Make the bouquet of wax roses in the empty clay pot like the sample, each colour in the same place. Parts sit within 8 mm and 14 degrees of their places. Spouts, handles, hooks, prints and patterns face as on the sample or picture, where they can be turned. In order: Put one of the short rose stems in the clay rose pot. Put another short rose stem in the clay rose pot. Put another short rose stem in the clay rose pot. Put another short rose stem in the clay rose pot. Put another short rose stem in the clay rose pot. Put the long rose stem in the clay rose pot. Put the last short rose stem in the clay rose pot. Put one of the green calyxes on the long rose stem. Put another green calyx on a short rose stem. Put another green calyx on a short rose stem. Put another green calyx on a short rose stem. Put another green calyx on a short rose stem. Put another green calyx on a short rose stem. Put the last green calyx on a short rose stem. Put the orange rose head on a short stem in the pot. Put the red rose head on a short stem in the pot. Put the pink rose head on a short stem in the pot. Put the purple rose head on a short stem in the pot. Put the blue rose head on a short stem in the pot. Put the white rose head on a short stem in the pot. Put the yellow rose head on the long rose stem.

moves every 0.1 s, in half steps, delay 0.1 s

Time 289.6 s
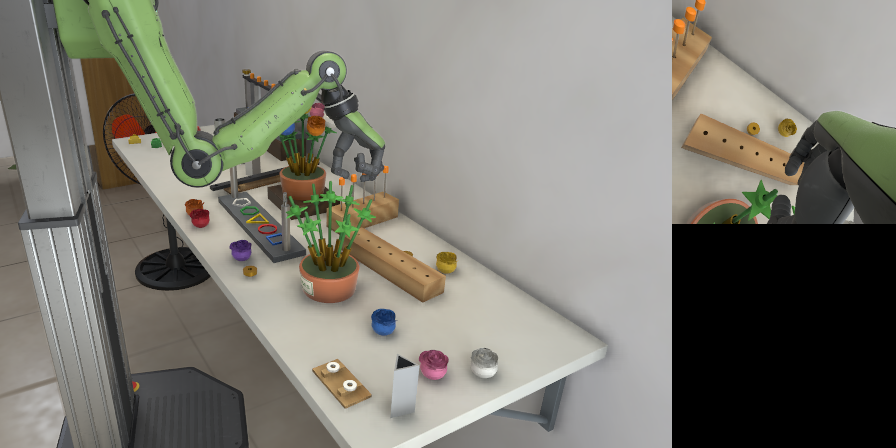C527 R511612518482594470592526528013t517527607i517567609m506543574r490540566e438597506

Rt499469517i502532515m499537547
Rt500469512i506530507m500560541
Rt500476503i504516501m501554522
Rt498489499i504506500m501528504
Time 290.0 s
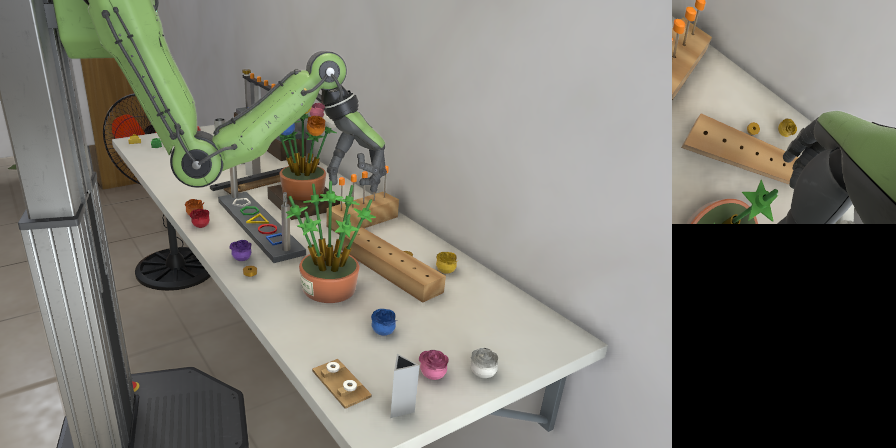C527 R511612518482594470592526528083t517496625i521601625m505586625r490540566e438597506

Rt497495498i502503499m501511499
hold
R499492498499500498500t499507501i501494500m500493500
R501474492498500491500t500516501i501490500m500487500
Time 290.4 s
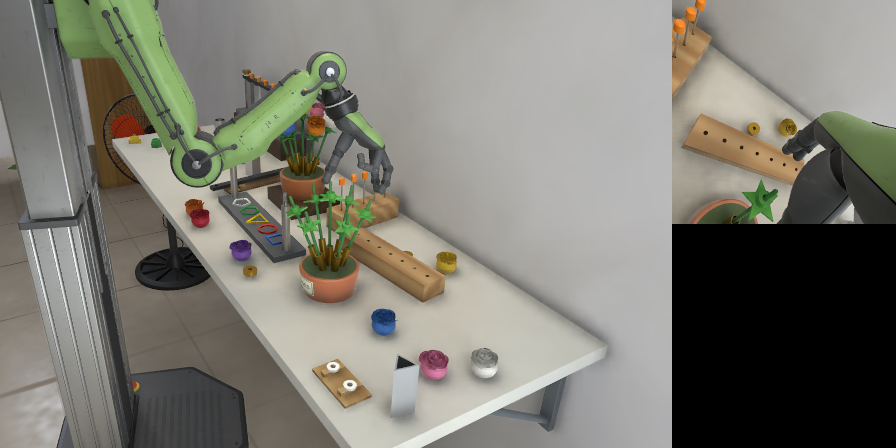C527 R511612518482594470592526528096t515489623i523602626m506606625r490540566e438597506

R501450482497500480500t500516501
R498424468494500469500t500513500i500490499m500488500
R495414458490500462500t500501500i500499500m500498500
R496424450486496460500t500507500i500495500m500494500r500500499
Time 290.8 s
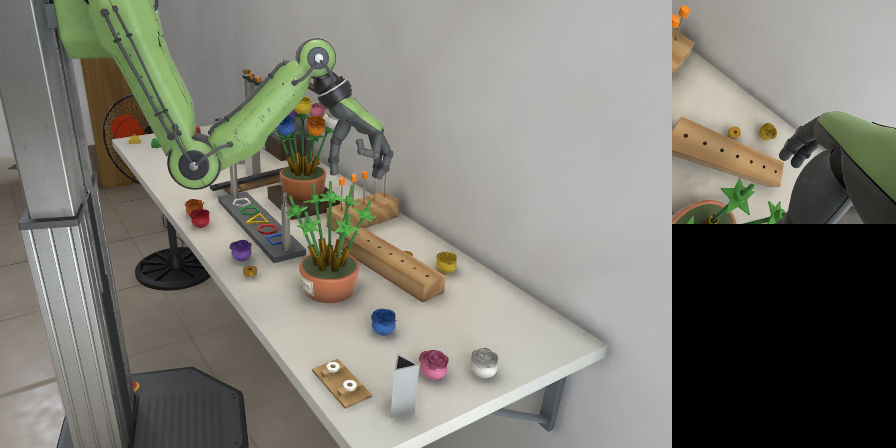C527 R512599513499594467596511528068t515506624i524590625m506590625r490540566e437596499

R497440451485494464500t500503500i500495500m500495500r500500501
R495452468489496473500t500505500i500497500m500498500r500500501
R495466484494498482500t500501500i500499500m500499500r500500501
R498482494497498492500t500499500i500499500m500499500
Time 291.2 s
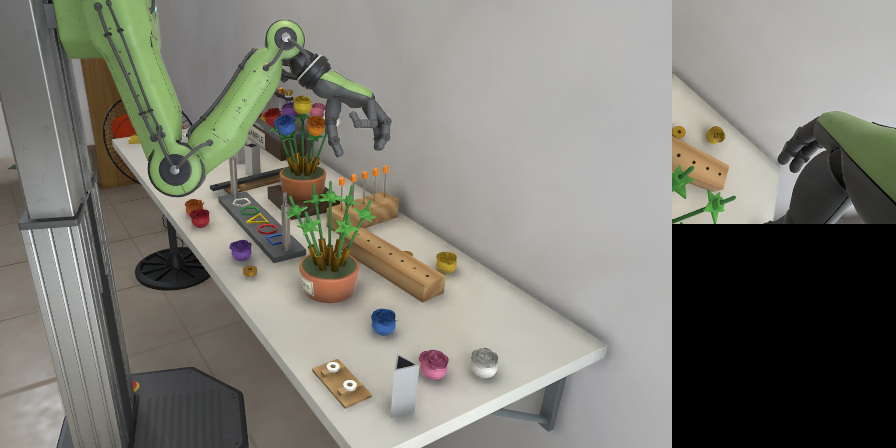C527 R512588504521589460595491530061t515510624i524586625m506585625r490540566e433595489

Rt500499500i500498500
hold
hold
B500500502
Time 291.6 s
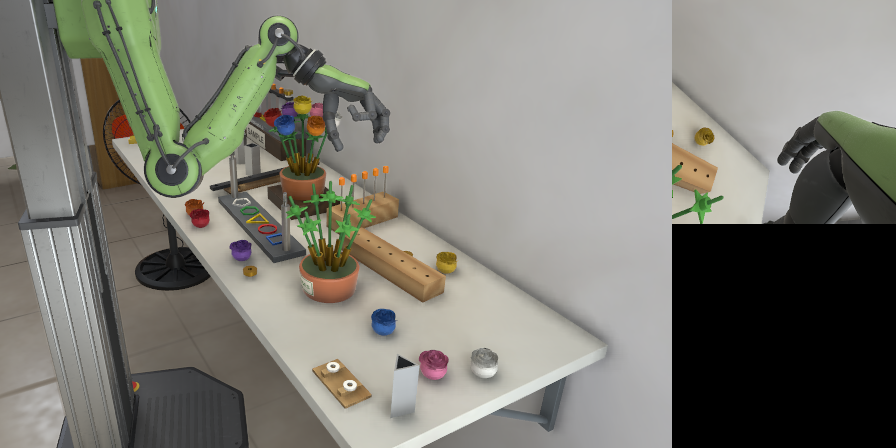C527 R512586504524588458594489531060t515509624i524585625m506585625r490540566e433594487

B500500510
B500500523
B500500537
R501500504 B500500548
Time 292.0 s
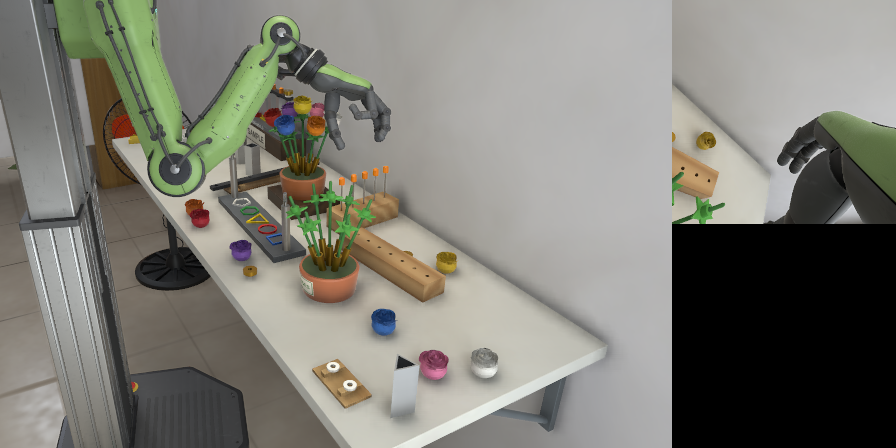C527 R513586509526588460593489535060t515509624i524584625m506585625r490540566e437595490

B500500558
B500500566
B500500573
R501500502 B500500576
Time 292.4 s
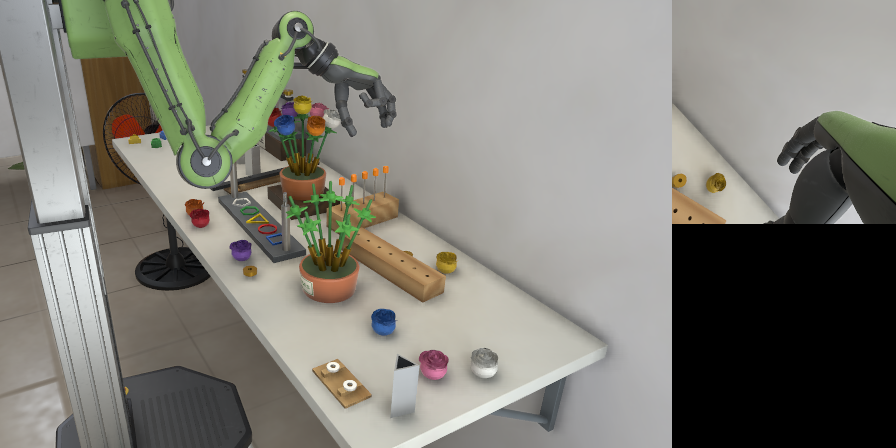C527 R518586530532588464586489549060t515509624i524584625m506585625r490540566e444595498

B500500576
B500500574
B500500571
B500500564
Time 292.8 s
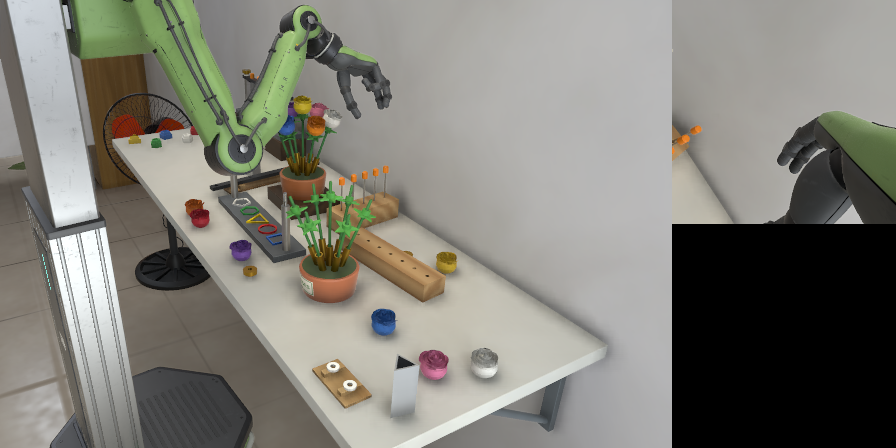C527 R519586566540588473571489569060t515509624i524584625m506585625r490540566e457595518

B500500555
B500500544
R499500498 B500500533
B500500520
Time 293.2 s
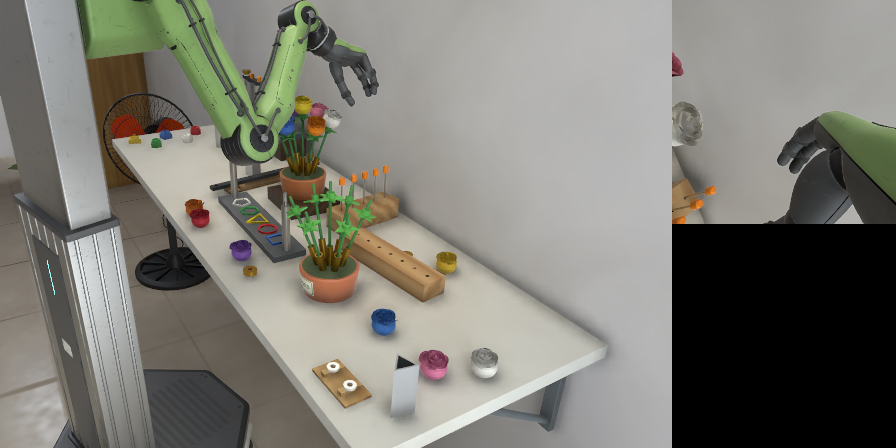C527 R516586585543588479561489579060t515509624i524584625m506585625r490540566e460595527

R499500498 B499500507
R500500497 B495500503
B487500505
B477500511
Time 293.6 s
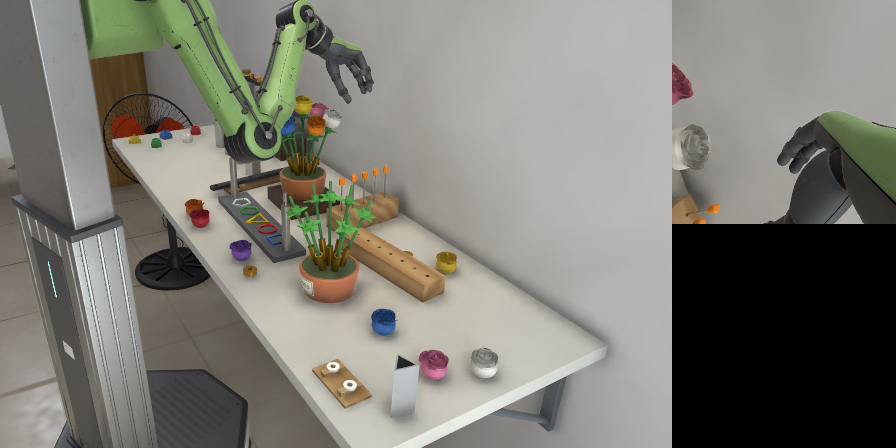C527 R514586590544588481558489581060t515509624i524584625m506585625r490540566e460594528

B468500515
B460499519
B453499523
R497498500 B447499525
